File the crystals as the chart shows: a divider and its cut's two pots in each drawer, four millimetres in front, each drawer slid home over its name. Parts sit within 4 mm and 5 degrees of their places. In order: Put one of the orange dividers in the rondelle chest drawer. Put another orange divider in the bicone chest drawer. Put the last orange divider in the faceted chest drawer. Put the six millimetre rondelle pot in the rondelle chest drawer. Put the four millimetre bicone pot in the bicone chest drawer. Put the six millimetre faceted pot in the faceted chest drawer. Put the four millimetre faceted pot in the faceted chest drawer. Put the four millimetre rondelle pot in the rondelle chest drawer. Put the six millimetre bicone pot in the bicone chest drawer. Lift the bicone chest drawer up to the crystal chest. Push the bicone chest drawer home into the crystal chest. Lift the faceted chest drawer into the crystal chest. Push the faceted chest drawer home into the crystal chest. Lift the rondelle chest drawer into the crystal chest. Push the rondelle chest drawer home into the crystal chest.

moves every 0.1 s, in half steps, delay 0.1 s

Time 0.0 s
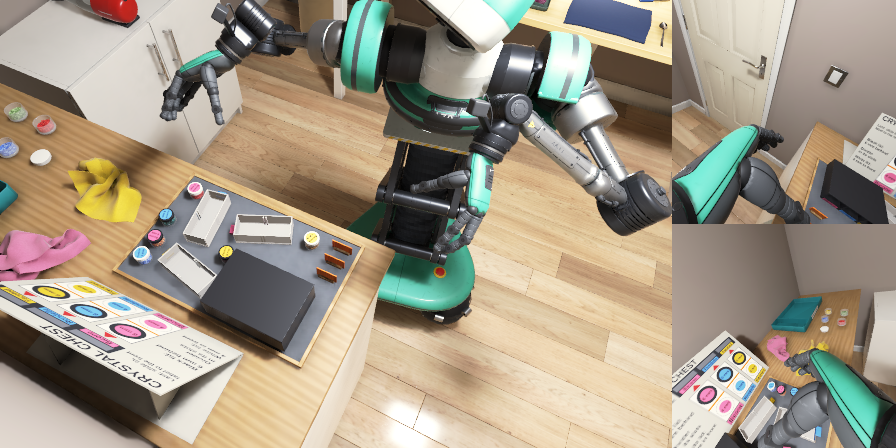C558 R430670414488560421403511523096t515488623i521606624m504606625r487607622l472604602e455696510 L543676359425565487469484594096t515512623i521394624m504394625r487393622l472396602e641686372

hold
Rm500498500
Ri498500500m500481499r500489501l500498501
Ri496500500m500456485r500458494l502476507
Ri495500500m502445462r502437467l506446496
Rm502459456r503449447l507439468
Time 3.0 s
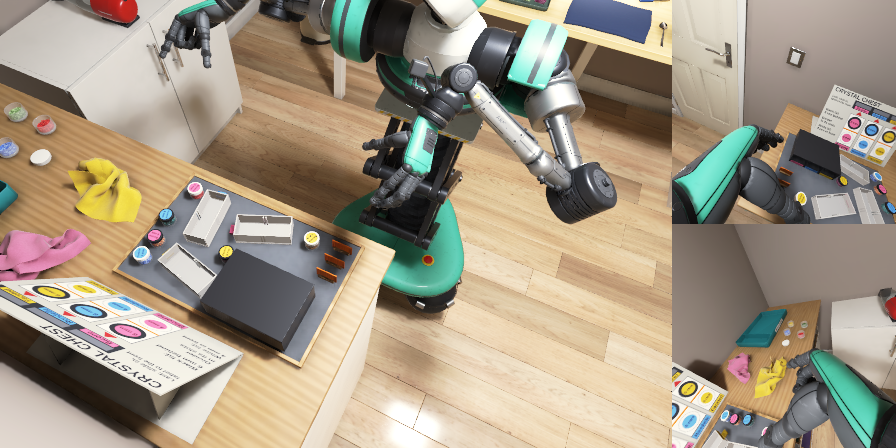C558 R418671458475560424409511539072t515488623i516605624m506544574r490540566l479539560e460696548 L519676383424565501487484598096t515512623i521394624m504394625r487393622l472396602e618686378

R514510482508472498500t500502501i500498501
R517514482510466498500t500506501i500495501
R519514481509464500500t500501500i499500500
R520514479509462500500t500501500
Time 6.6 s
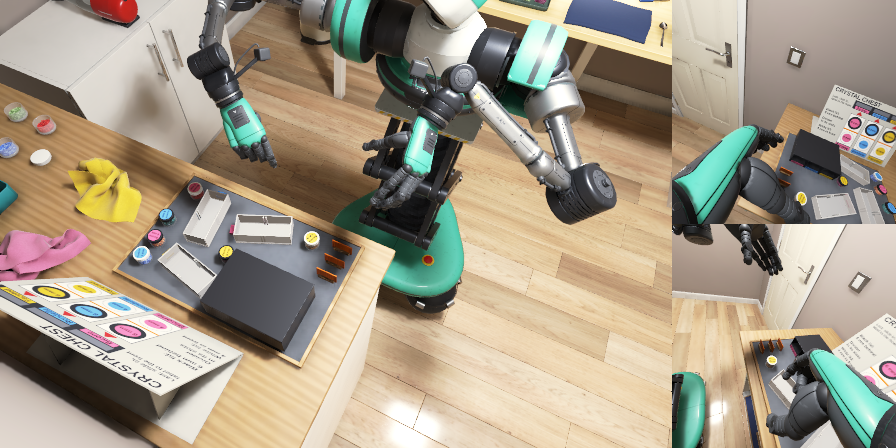C558 R463701417523597510540500408034t515513624i515580625m506544574r490540566l479539560e441665517 L519676383424565501487484598096t515512623i521394624m504394625r487393622l472396602e618686378

R526516480492464507500t500501500i500500499m500500501r500501500
R526514480492464507500i500501500
R526516480492462507500t500502500i500500501
R526516480492462507500t500504500i500495500m500500499
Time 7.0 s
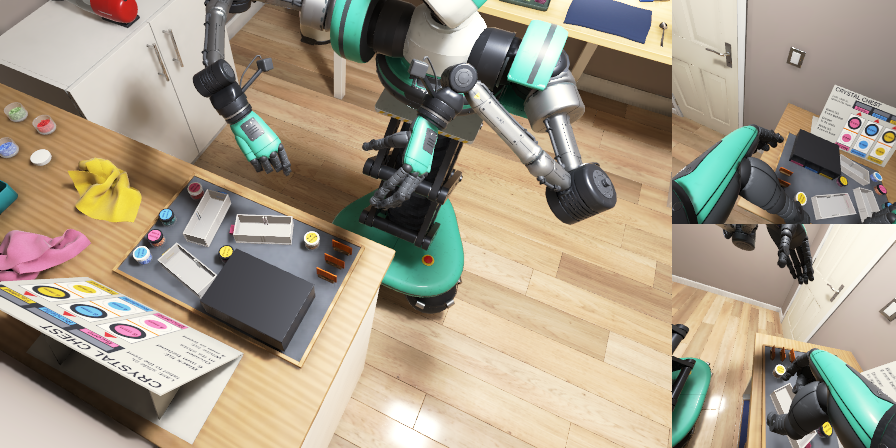C558 R469705412514598510564498423032t515514624i515579625m506544575r490541566l479539559e440661509 L519676383424565501487484598096t515512623i521394624m504394625r487393622l472396602e618686378

R526516480491464504500t500502500i500498500
R525514479491464504500t500505499i500495499
R525516479491464504500t500502500i500499500r500499500
R526516480490464502500t500503500i500496500
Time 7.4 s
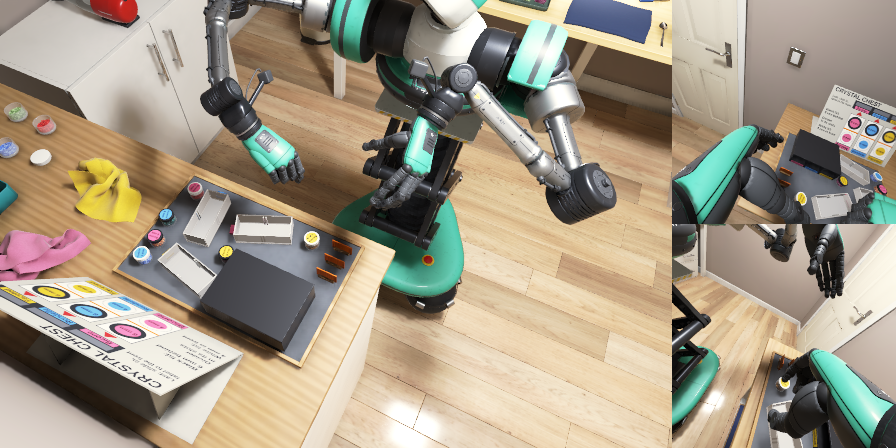C558 R474708408508599507582497444026t515518624i515575625m506544574r490541566l479539559e440658499 L519676383424565501487484598096t515512623i521394624m504394625r487393622l472396602e618686378

R525516482490462502500t500500501i500499500m500500501e505490460
R524516481490462502500t500503500i500496500m500500501e507490456
R524516481490464502500t500501500i500499500
R525516479488464501500t500504499i500496499m500500499
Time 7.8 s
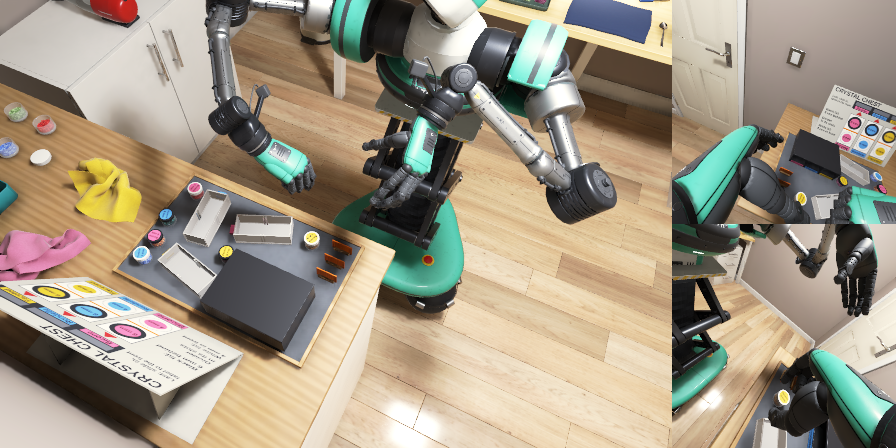C558 R479712403505600501595495469022t515520624i515572625m506543574r490540566l479539559e441656490 L519676383424565501487484598096t515512623i521394624m504394625r487393622l472396602e618686378

R525514479489464499500t500501500i500499500m500501500
R524516481489462499500t500504500i500496500m500500499
R524516481489462499500t500501501i500500501m500500501
R524516481490464497500t500505499i500495499m500499500
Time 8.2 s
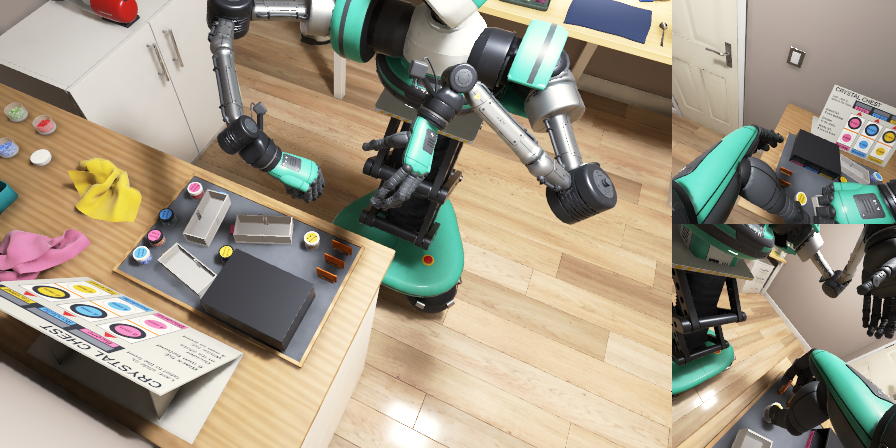C558 R484715399506600495600494496018t515523624i515570625m506544574r490540566l479539559e443657480 L519676383424565501487484598096t515512623i521394624m504394625r487393622l472396602e618686378

R524516481490464497500t501512497i501489497m500500497r500500497l500500498
R524516481490464497500t500501500i500499500m500501500r500501500l500500501
R523516478490464497500t500498501i500502501m500501501r500500501l500500501
R523516478491462495500t500499501i500501501m500500502r500500501l500500501
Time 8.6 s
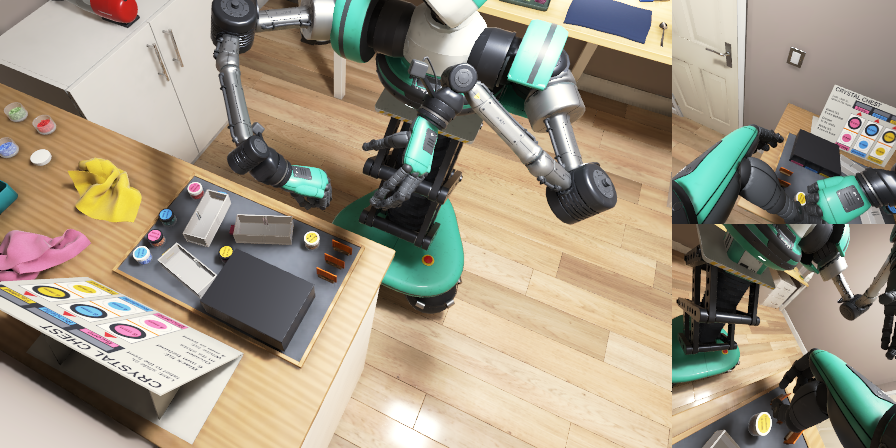C558 R489719394510599490597493523010t515529623i516565624m506544573r490540565l479539559e446659471 L519676383424565501487484598096t515512623i521394624m504394625r487393622l472396602e618686378

R522516480492462494500t500500501i500500501
R521516482492464494500t500505499i500495499
R516510488493474496500t499499500i499501500
R509504496496488498500i499501500
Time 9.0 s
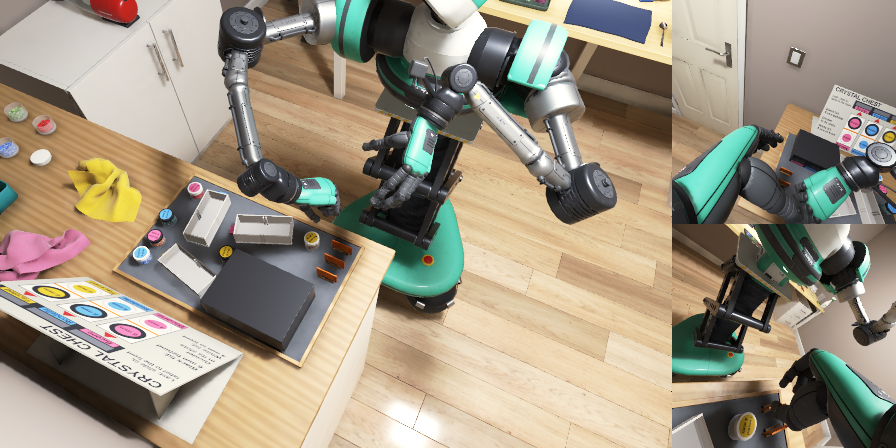C558 R494722390517598487587491549009t515530624i516564625m506543574r490540566l479539559e451661460 L519676383424565501487484598096t515512623i521394624m504394625r487393622l472396602e618686378

hold
Rt500499500
hold
hold
R496498500499502502500
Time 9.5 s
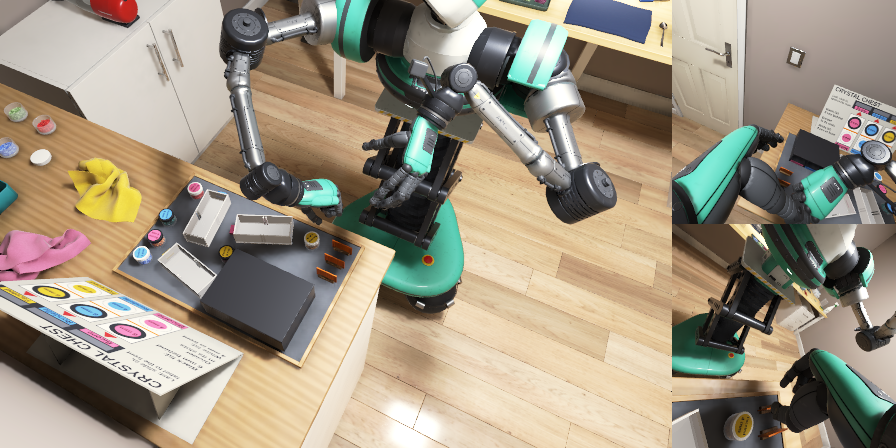C558 R495723389518597487585491551012t515528624i515566625m507543574r490540566l479539559e452661459 L519676383424565501487484598096t515512623i521394624m504394625r487393622l472396602e618686378

R485496503501508507500
R466492509504516514500
R448488513506524519500
R433484519507534524500
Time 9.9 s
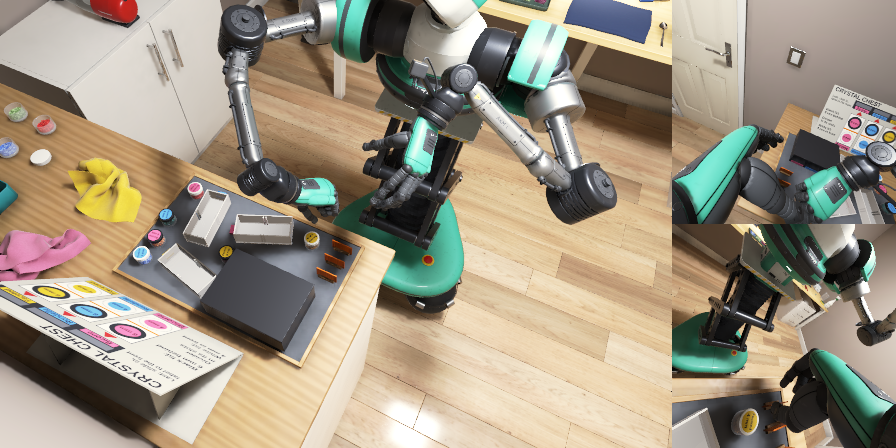C558 R491722390512598487589495546012t515528624i515566625m507543574r490540566l479539559e451659461 L519676383424565501487484598096t515512623i521394624m504394625r487393622l472396602e618686378

R422478524507542529500
R411472532506552531500
R405468538505560530500
R405466542503566529500
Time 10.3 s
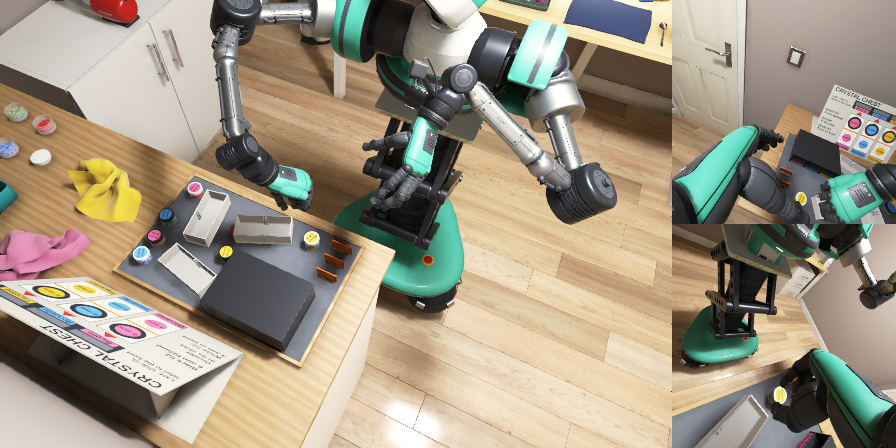C558 R474718395490599492598512517012t515528624i515566625m507543574r490540566l479539559e447652472 L519676383424565501487484598096t515512623i521394624m504394625r487393622l472396602e618686378

R409466547499572527500e480486593
R416466551496578520500
R426468549491580513500
R440470545486580506500
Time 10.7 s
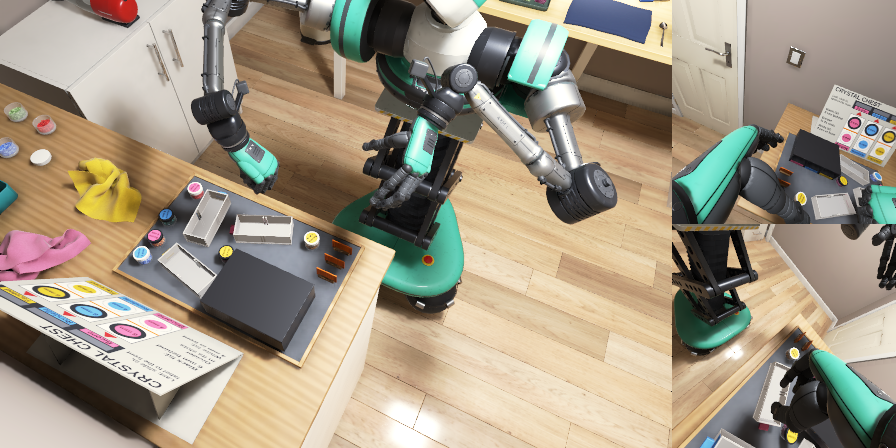C558 R453711406471596503590528466012t515528624i515566625m507543574r490540566l479539559e443649491 L519676383424565501487484598096t515512623i521394624m504394625r487393622l472396602e618686379

R457474538482580500500
R472476531477576492500
R487476520474570486500e502544581
R501476507470564480500
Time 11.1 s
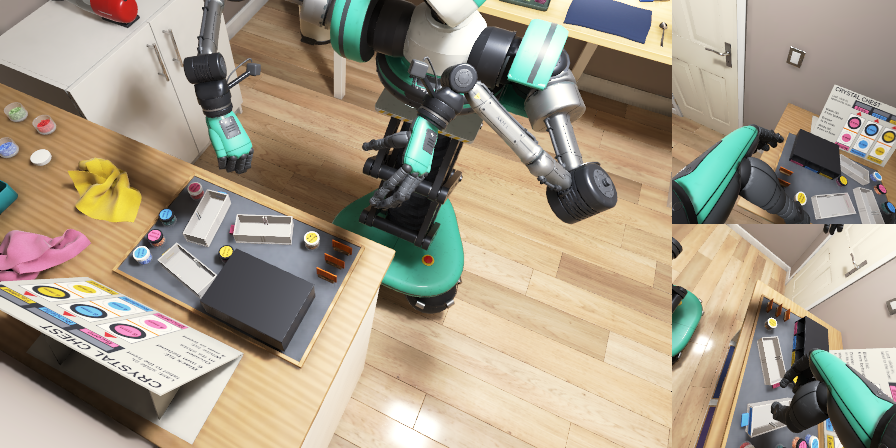C558 R444705414475597506555520419012t515528624i515566625m507543574r490540566l479539559e442655512 L519676383424565501487484598096t515512623i521394624m504394625r487393622l472396602e618686379

R515474497467556476500
R524474490467548473500
R531470485468540471500
R537466481469534470500
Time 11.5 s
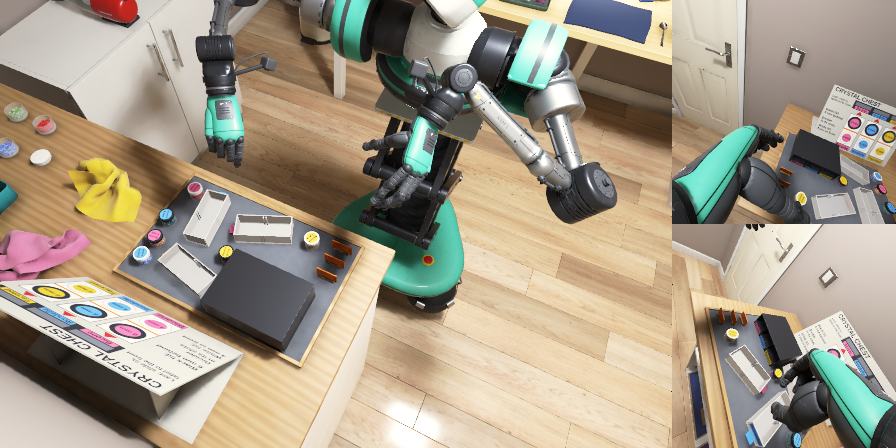C558 R446700414492599490518492402012t515528624i515566625m507543574r490540566l479539559e442668524 L519676383424565501487484598096t515512623i521394624m504394625r487393622l472396602e618686378

R537464481470526471500e505554512 Le500498500
R536466483475518475500e504554502
R534468484479512480500
R526478489484510483500
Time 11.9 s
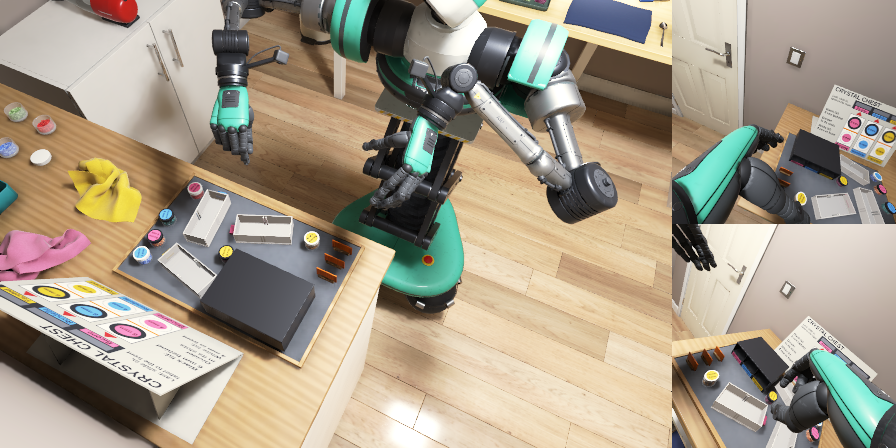C558 R455692409508595469494470405012t515528624i515566625m507543574r490540566l479539559e443680527 L519676383424565501487484598096t515512623i521394624m504394625r487393622l472396602e618686378

R517484493489506487500
R510490498
R503496499
hold
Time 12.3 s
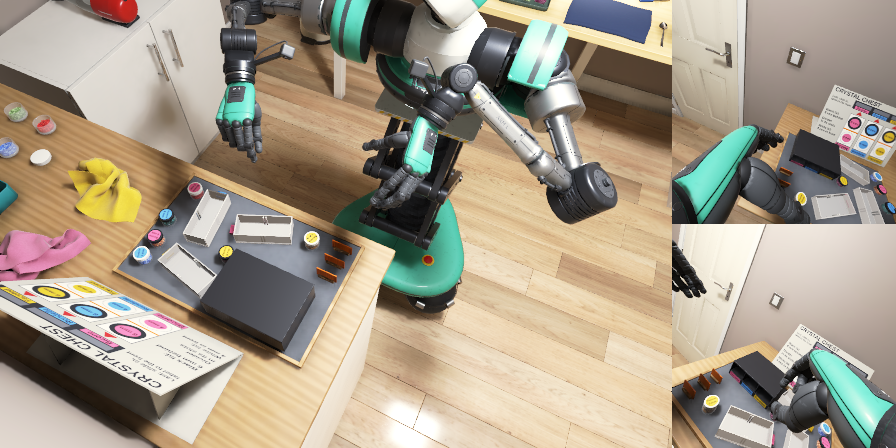C558 R459688407515591461487463408012t515528624i515566625m507543574r490540566l479539559e444683527 L519676383424565501487484598096t515512623i521394624m504394625r487393622l472396602e618686378

hold
hold
Re500516496
Re500528491
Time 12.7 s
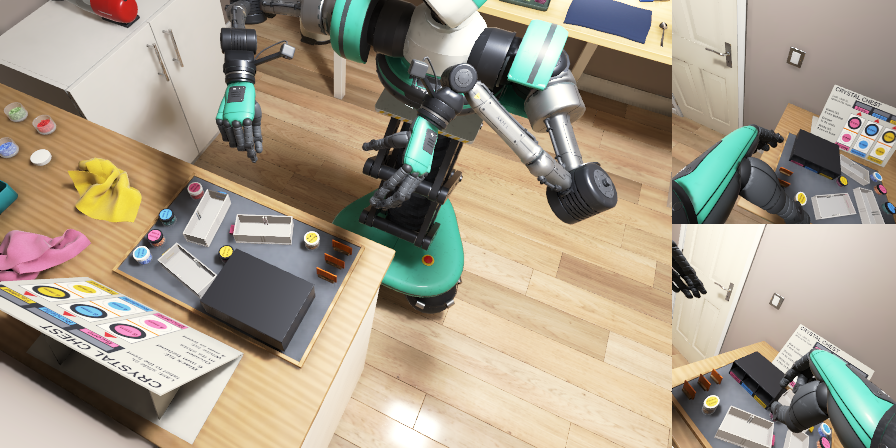C558 R459688407515591461487463408012t515528624i515566625m507543574r490540566l479539559e444683527 L519676383424565501487484598096t515512623i521394624m504394625r487393622l472396602e618686378

R500498500498500499500e501536489
Re502540483
Re503544481
R505502498502502501500t500504500i500496500e501530480 L504498497
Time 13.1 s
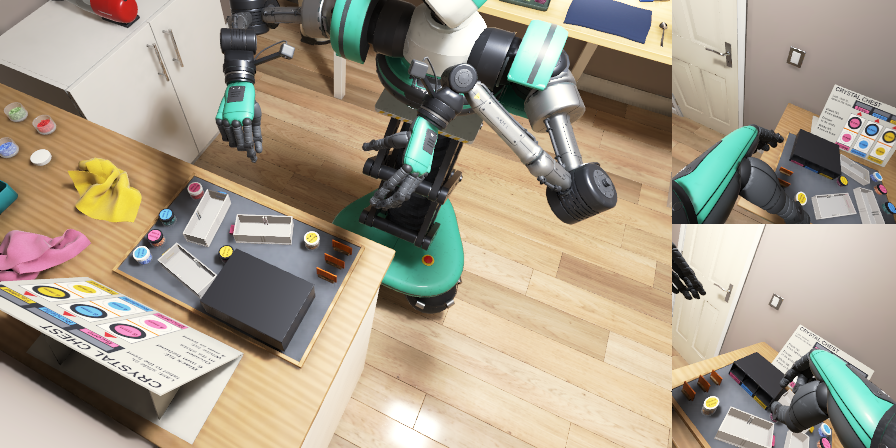C558 R459688407515590460487462408012t515528624i515566625m507543574r490540566l479539559e444690524 L519676383424565501487484598096t515512623i521394624m504394625r487393622l472396602e618686378

R513510493504504502500t501510498i502489497m500500499l500500499 L509500491500496500500
R528522485505508503500t500501500i500498500m500500501l501500500 L517500480500492500500
R544538476509512505500t501504499i501496499m499500500e487478477 L527498467500490500500
R556550466513518505500t501515495i502485495m500500498r500501498l500500499e488522437 L540498455500486500500
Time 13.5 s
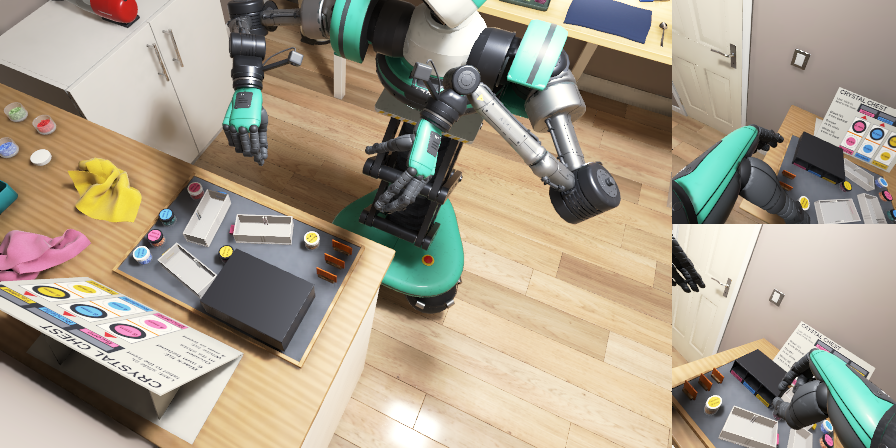C558 R463692405512592463483465408004t515533623i516560624m507543574r490540566l479539559e443691522 L521676380424565498483484597096t515512623i521394624m504394625r487393622l472396602e619686379

R565556458513520505500t500499500i499500500m499500500r500500501l500500501 L550500445500480500500
R574560455515520506500t500508497i501492497m500500499r500500499l500500499 L561502437500478500500
R575562456515520506500t499492503i498509503m500500502r500500501l500500501 L570500433500476500500
R575560456515522506500 L579498433500472500500
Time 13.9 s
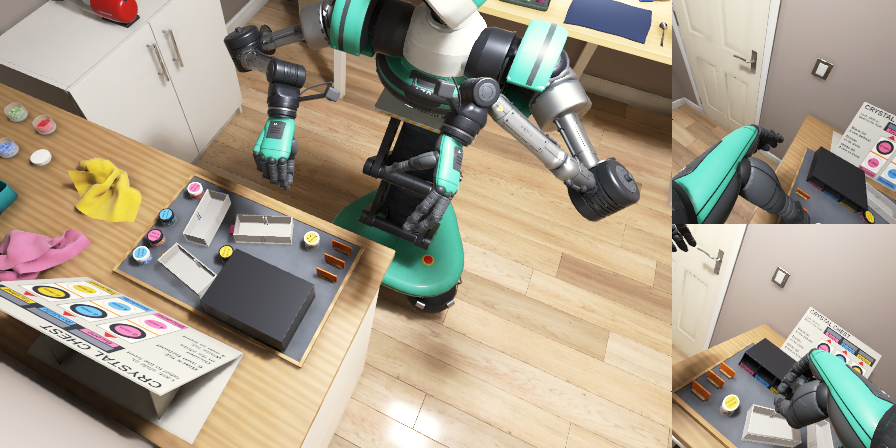C558 R477704396505596472471474408000t515539621i517553622m506543573r490540565l479539559e443700503 L533676367425565487470484594096t515512623i521394624m504394625r487393622l472396602e629686381

R574560458515522506500m500500501 L587500435500470500500
R573562457516520504500 L591500440500472500500e572488531
R573562457517520502500 L591500444500472500500e573486534
R567560459517520502500i500501500 L587500451500474500500e563484536
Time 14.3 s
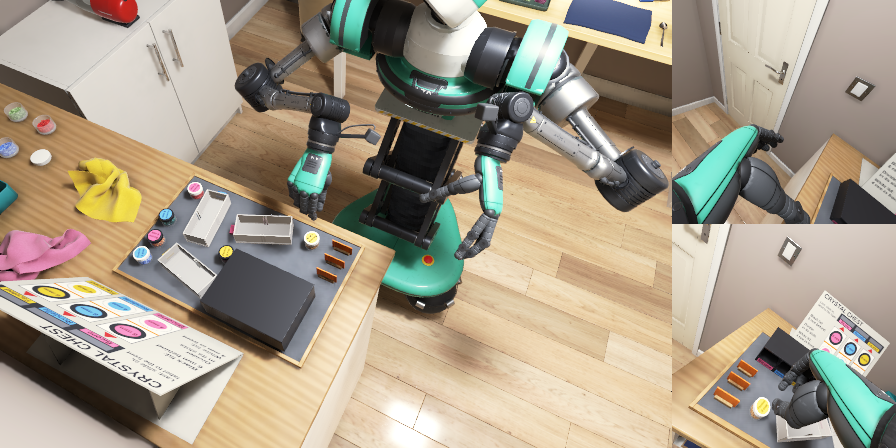C558 R492718387499599483458484411005t515532624i515561625m506544575r490540566l479539560e451711479 L551676353429565472451483586096t515512623i521394624m504394625r487393622l472396602e644685386

R560558464514518503500 L581500459500476500500
R544548473511512501500 L571498468500478500500
R526536485504508500500 L561500478500482500500
R510524494 L546498486500486500500
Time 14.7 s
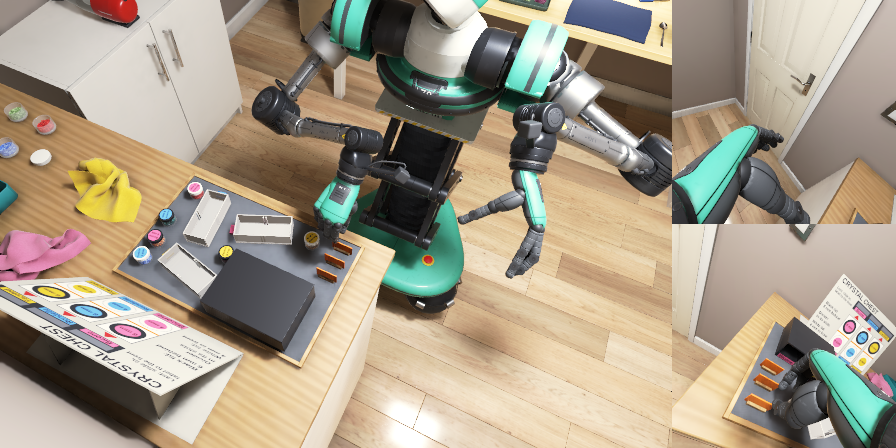C558 R503729380496600493448492415006t515532624i516561625m506544575r490540566l479539560e463716464 L568676345434564460437483576096t515512623i521394624m504394625r487393622l472396602e656682394

R503514499500502500500 L530498491499492497500
R500508500 L515498492499496497500
L506500497500498500500
R500502500
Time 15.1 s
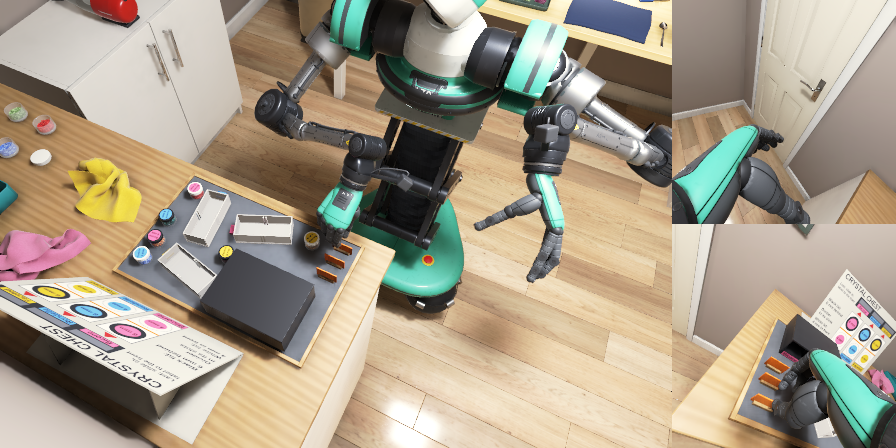C558 R504732380496600493446492416006t515532624i516561625m506544575r490540566l479539560e465717463 L574676342437565457433484573096t515512623i521394624m504394625r487393622l472396602e661680397

hold
hold
hold
R501506503500498500500
R503514504
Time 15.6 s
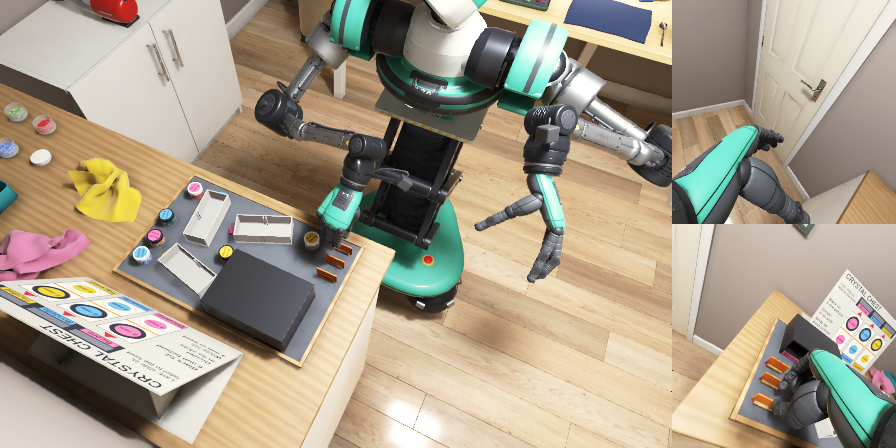C558 R504732380496600493447492416006t515532624i516561625m506544575r490540566l479539560e465717463 L574676343437565457433484573096t515512623i521394624m504394625r487393622l472396602e661680398

R503522504
R501526503
R501524503e494502511
R502518501
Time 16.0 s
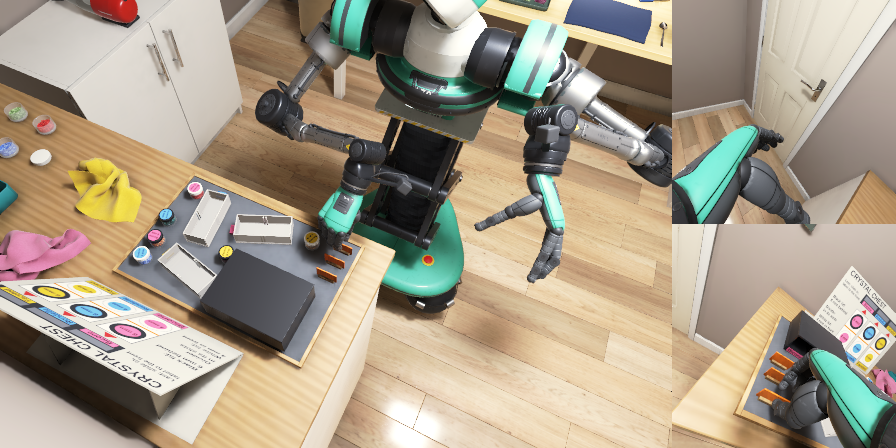C558 R505737381496600493447492415006t515532624i516561625m506544575r490540566l479539560e465719465 L574676343437565457433484573096t515512623i521394624m504394625r487393622l472396602e661680398

R500508500 L500500500
hold
hold
Rt500503500i500498500
Rt500505500i500496500
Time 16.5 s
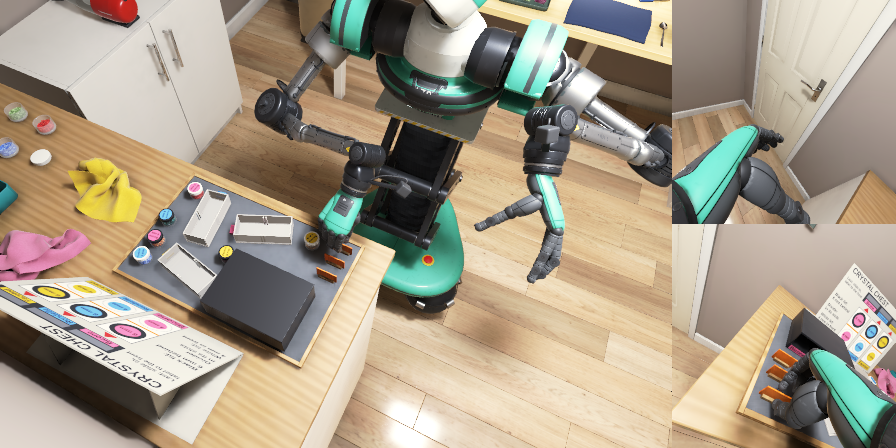C558 R505739381496600493447492415005t515532624i516561625m506544575r490540566l479539560e464719466 L574676343437565457433484573096t515512623i521394624m504394625r487393622l472396602e661680398

Rt500505500i500496500
Rt500505500i500495500
Rt500505500i500495500
Rt500505500i501495500
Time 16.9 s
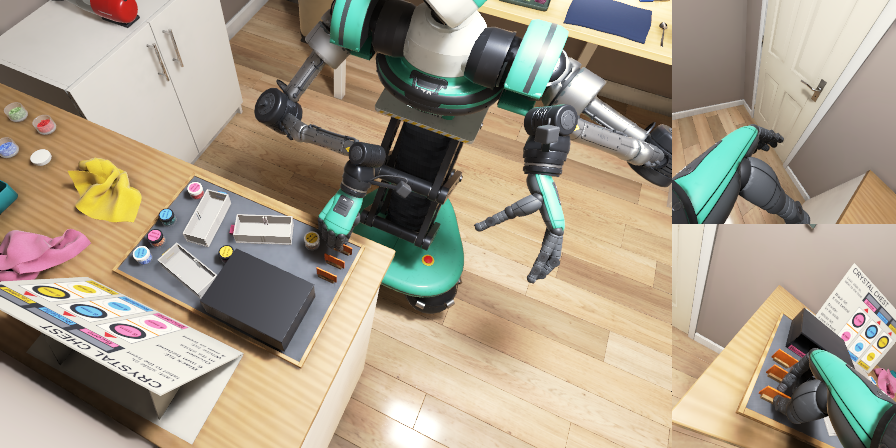C558 R505739381496600493447492415000t515538625i516556626m506543574r490540566l479539560e464719466 L574676343437565457433484573096t515512623i521394624m504394625r487393622l472396602e661680398

R500498500t500505500i501495500
R500488500t501504498i501496498m500500499l500500499
R497474501t501507497i501493497m500500497r500500497l501500497
R482456504498498499500
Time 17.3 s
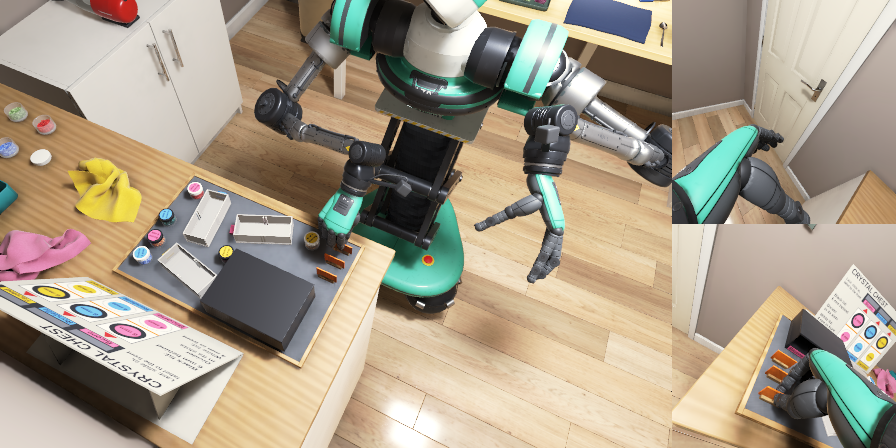C558 R505737381496600493447492415000t515540625i517554626m506543574r490540566l479539559e464718465 L574676343437565457433484573096t515512623i521394624m504394625r487393622l472396602e661680398

R460446511t500508498i501491498m500500497
R430456517500496500500m500500497r500500497l500500498
R408474524502494501500t501508498m500500497l500500498
R397484527502494501500
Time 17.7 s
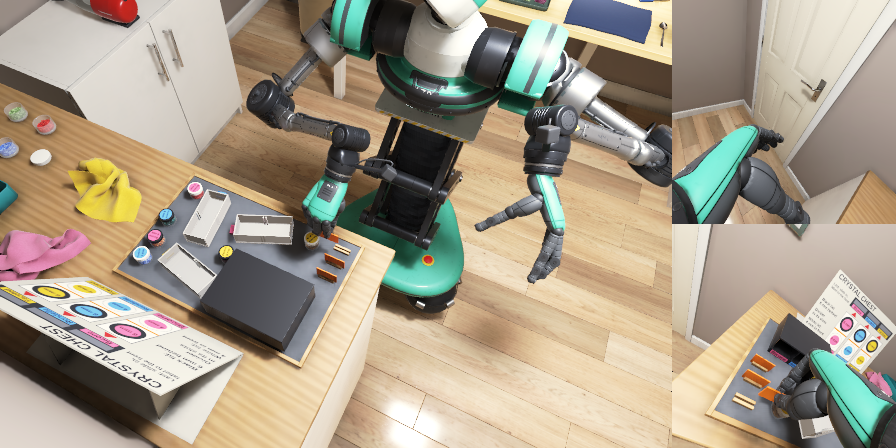C558 R494728383496600493449492414000t515540625i516553626m506544570r491540562l479539556e459715468 L574676342437564457433484573096t515512623i521394624m504394625r487393622l472396602e661680398

R396486526500494500500i501493497m500500497r499500497l500501498e450470577
R397488524500494500500e454466578
R397488524500494500500
R396490526500494500500m500501498r500501499l500501499
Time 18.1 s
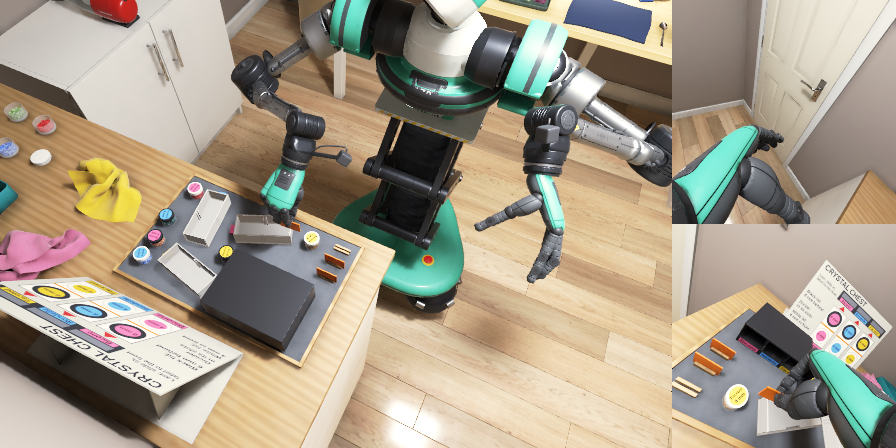C558 R472725389496600493453492412000t515540625i516553626m506544567r490540559l479540554e449709484 L574676343437565457433484573096t515512623i521394624m504394625r487393622l472396602e661680398

R396488526500494500500
R396488526500494500500
R396488526500494500500r500501499l500501499
R396488526500494500500
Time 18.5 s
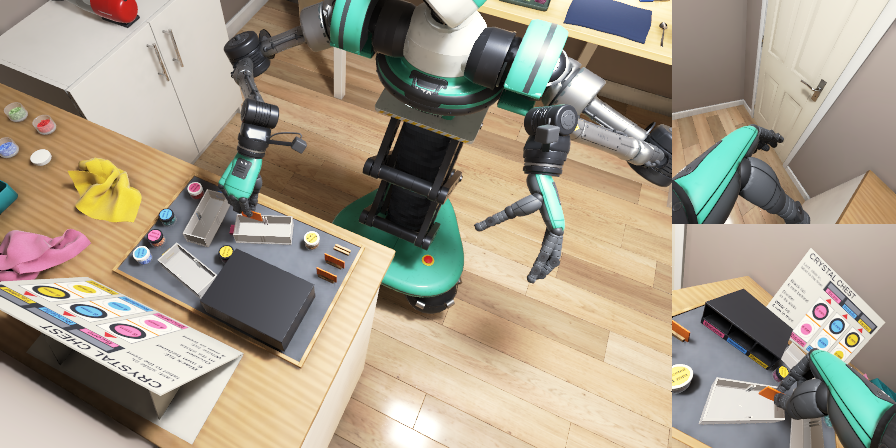C558 R449723394497600493458492410000t515540625i516553626m506545565r490541558l478541553e443702499 L574676343437564457433484573096t515512623i521394624m504394625r487393622l472396602e661680398

R397490524500494500500
R404498524500494500500
R416510521500494500500
R445522514
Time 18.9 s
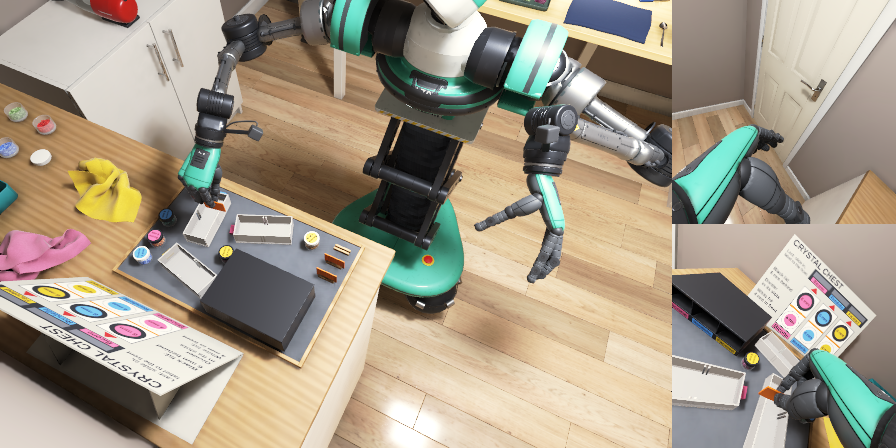C558 R428722399497600493462492408000t515540625i516553626m506545565r490542557l478542552e442695508 L574676343437565457433484573096t515512623i521394624m504394625r487393622l472396602e661680398

R474528507
R492524502499500502500
R500512500
R502506501
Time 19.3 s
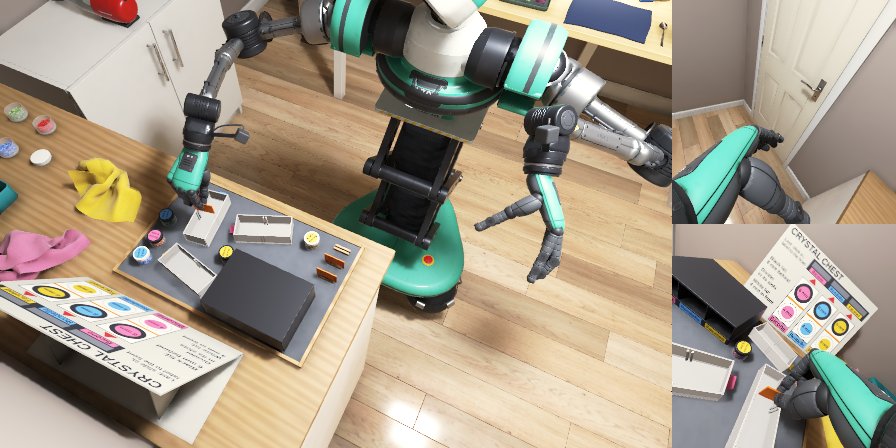C558 R422727401497600492463492407000t515540625i516553626m506545565r490542557l478542552e442695510 L574676342437565457433484573096t515512623i521394624m504394625r487393622l472396602e661680398

hold
hold
hold
R500502500498502499500
R499508502496504498500
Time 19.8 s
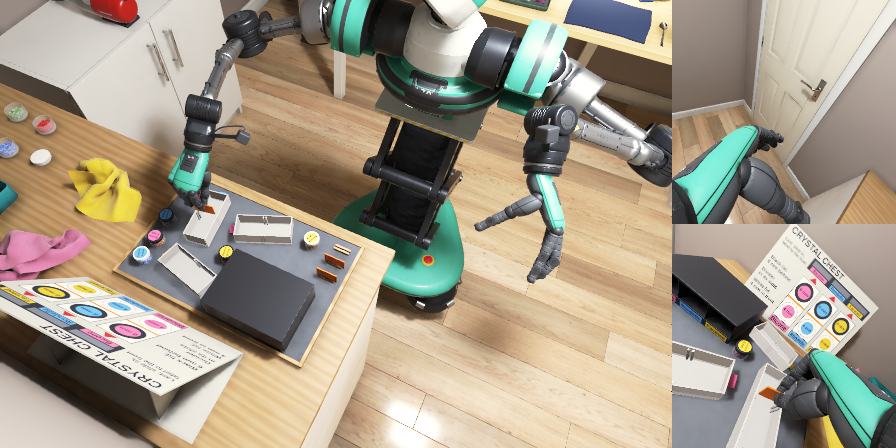C558 R423728401497600492463491408000t515540625i516553626m506545565r490542557l478542552e442695511 L574676343437565457433484573096t515512623i521394624m504394625r487393622l472396602e661680398

R499512502497506501500
R499514502497504501500
R502514501
R499512502
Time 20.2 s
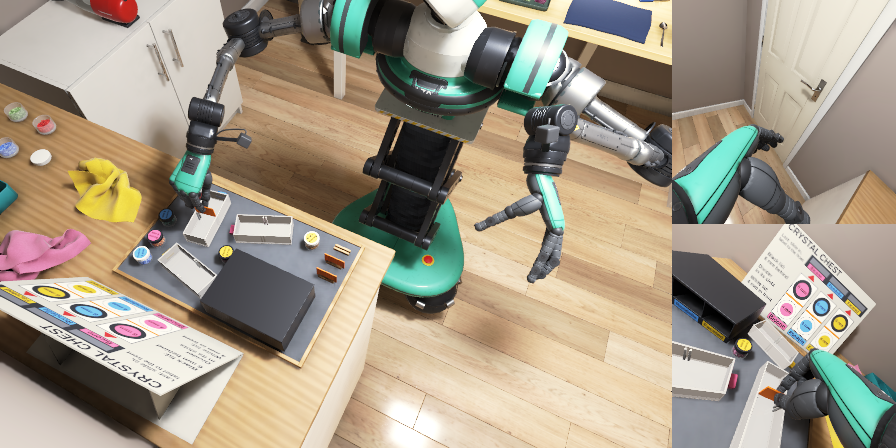C558 R422730401497599490460490409000t515540625i516553626m506545565r490542557l478542552e442695512 L574676343437565457433484573096t515512623i521394624m504394625r487393622l472396602e661680398

R500510500
R500506500
hold
R500500500
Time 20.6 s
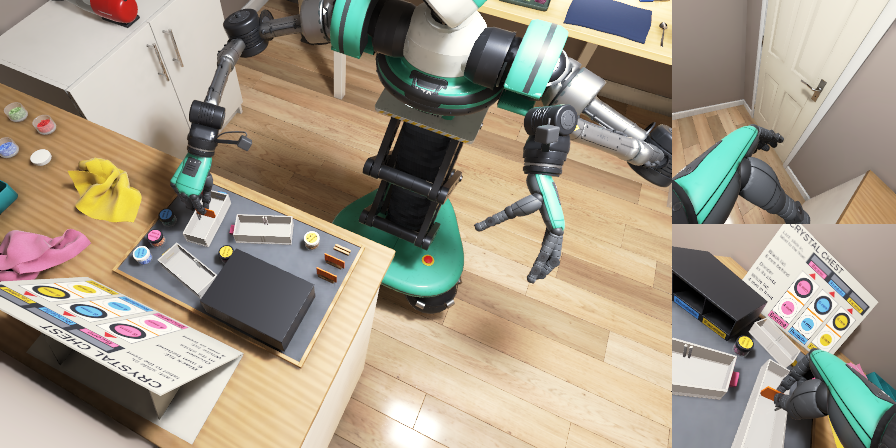C558 R422732401497599490460490409000t515540625i516553626m506545565r490542557l478542552e442695512 L574676343437565457433484573096t515512623i521394624m504394625r487393622l472396602e661680398

R500500500
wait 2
R500506500
R500512500
R502520501
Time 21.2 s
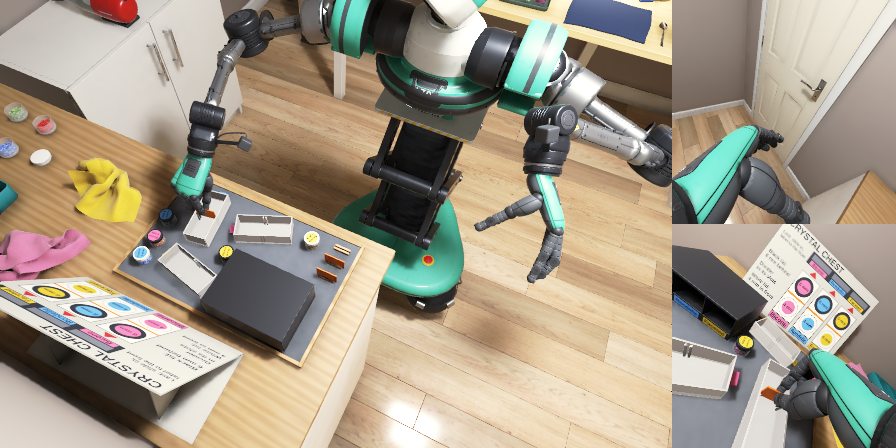C558 R422733401497599490460490409000t515540625i516553626m506545565r490542557l478542552e442695512 L574676343437565457433484573096t515512623i521394624m504394625r487393622l472396602e661680398

R502522501e499498502
R500520500
R499514502t502507498i501494498
R500508500t500502499i500498499
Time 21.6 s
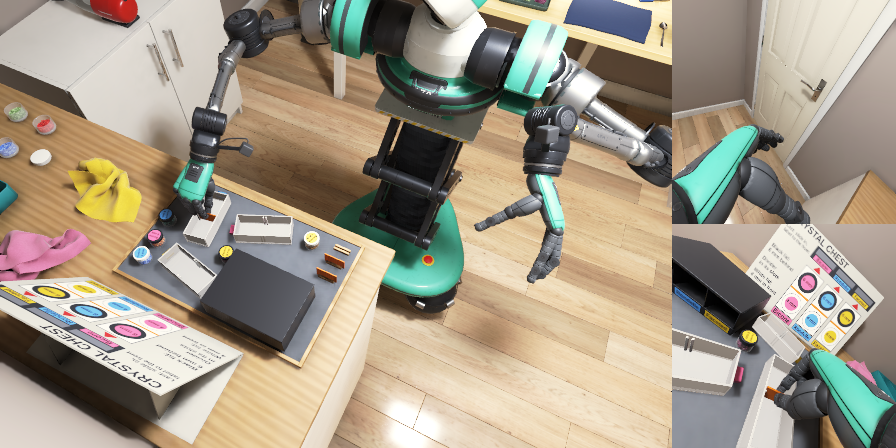C558 R422738401497599490460490409000t515540625i516553626m506545565r490542557l478542552e442696513 L574676343437565457433484573096t515512623i521394624m504394625r487393622l472396602e661681397

Rt500499500i500501500
Rt500498500i500501500
Rt500498500i500502500
Rt500498500i500502500
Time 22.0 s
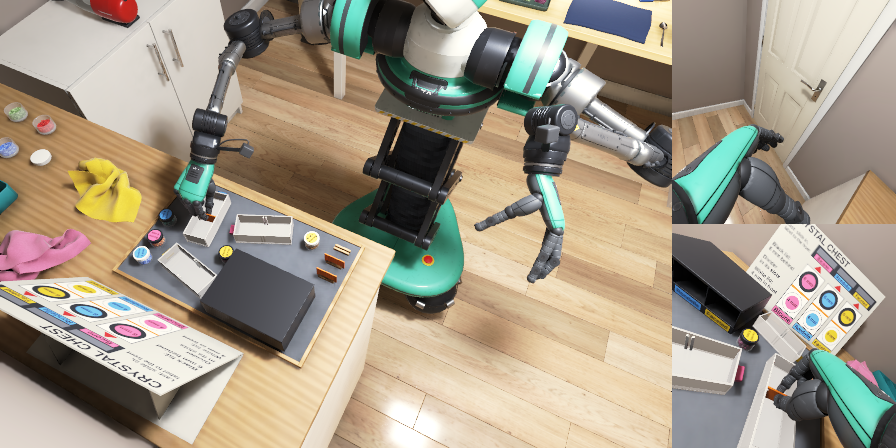C558 R422738401497599490460490409000t515539625i516555626m506545565r490542557l478542552e442696513 L574676343437565457433484573096t515512623i521394624m504394625r487393622l472396602e661680397

Rt500495500i499506500m500500501r500500501l500499501
Rt500495500m500500502r500498503l501498503
Rm500498505r500499506l500499503
Rm500498505l501499505
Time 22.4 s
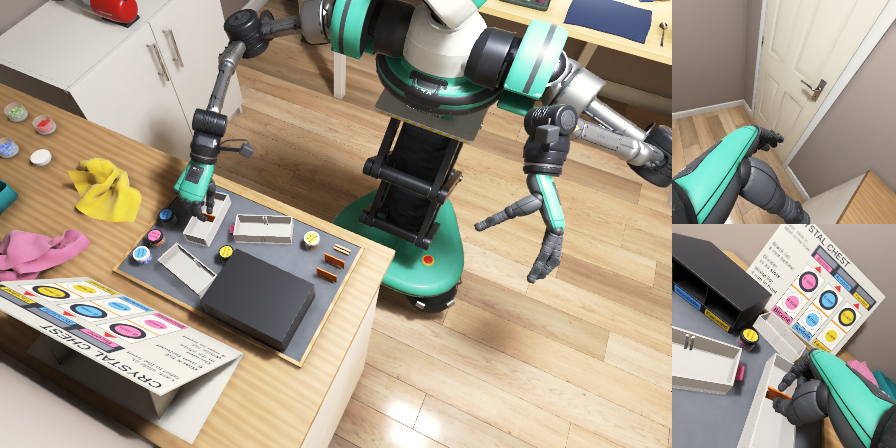C558 R422738401497599490460490409003t515534625i516560626m506545567r490540559l478540554e442696513 L574676343437565457433484573096t515512623i521394624m504394625r487393622l472396602e661680397

Rm500500503r500500504
Rm500500502l501499503
Rm500500502r500500502
Rm500500502r500500502l500500501
Rm500500502l500500501
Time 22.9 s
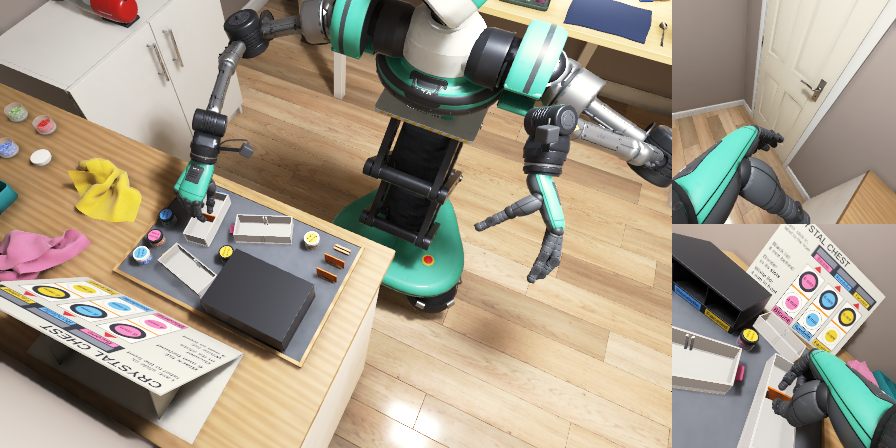C558 R422738401497599490460490409004t515533625i515561626m506543572r490540565l479539559e442696513 L574676343437565457433484573096t515512623i521394624m504394625r487393622l472396602e661680397

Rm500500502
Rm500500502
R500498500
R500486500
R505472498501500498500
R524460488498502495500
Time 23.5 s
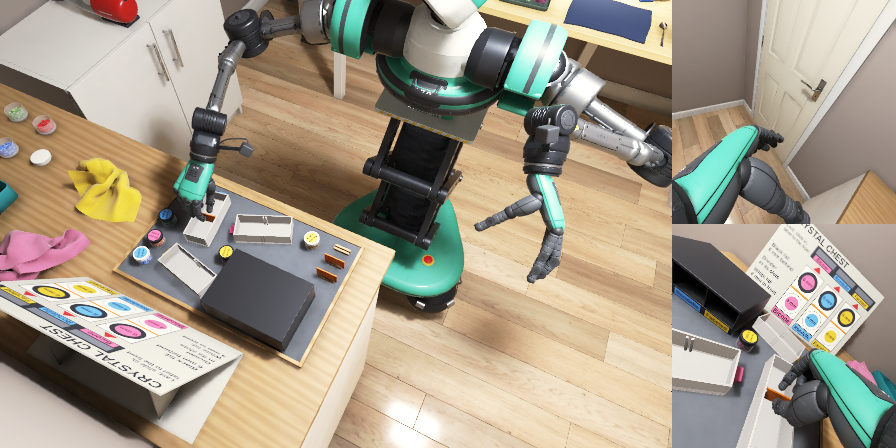C558 R422736401497599490460490409004t515533625i515561626m506543574r490540566l479539559e442696513 L574676343437565457433484573096t515512623i521394624m504394625r487393622l472396602e661681397

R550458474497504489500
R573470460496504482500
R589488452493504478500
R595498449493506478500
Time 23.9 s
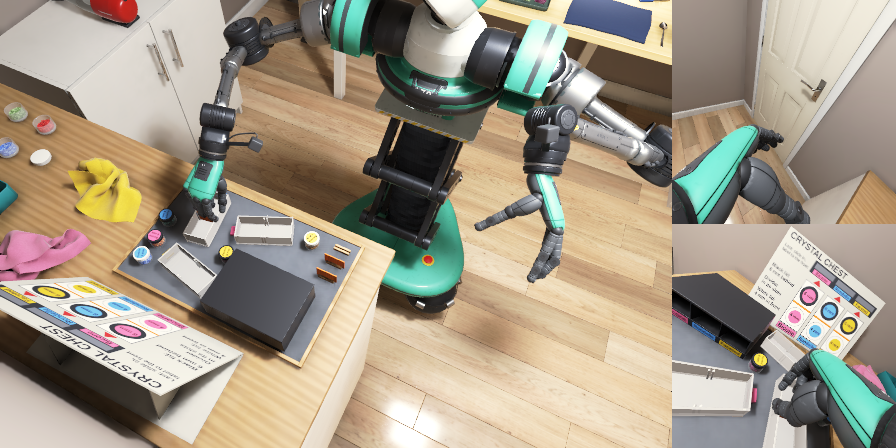C558 R435729394507599487457491410004t515533625i515561626m506543574r490540566l479539559e442698508 L574676343437565457433484573096t515512623i521394624m504394625r487393622l472396602e661680397

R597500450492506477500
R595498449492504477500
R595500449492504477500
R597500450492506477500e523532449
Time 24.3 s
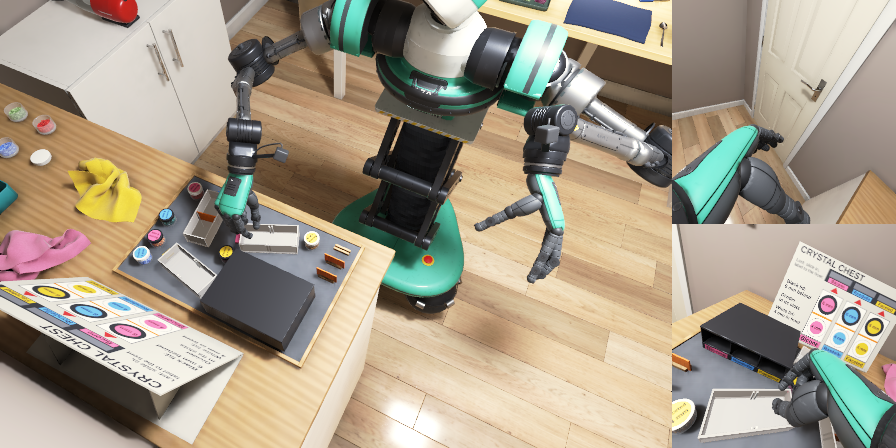C558 R456729383522596481452494412004t515533625i515561626m506543574r490540566l479539559e446707497 L574676343437565457433484573096t515512623i521394624m504394625r487393622l472396602e661681397

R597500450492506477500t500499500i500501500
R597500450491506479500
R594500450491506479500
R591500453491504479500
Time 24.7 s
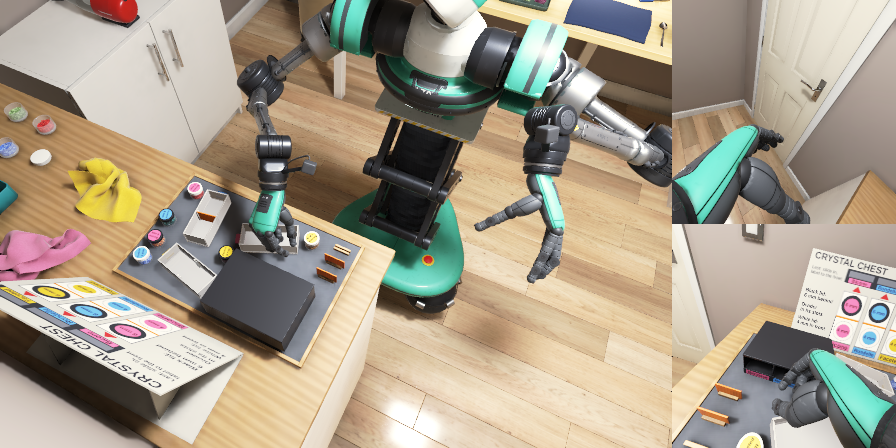C558 R477729372536590474448497415005t515532625i515561626m506543575r490540566l479539559e451714486 L574676343437565457433484573096t515512623i521394624m504394625r487393622l472396602e661680398

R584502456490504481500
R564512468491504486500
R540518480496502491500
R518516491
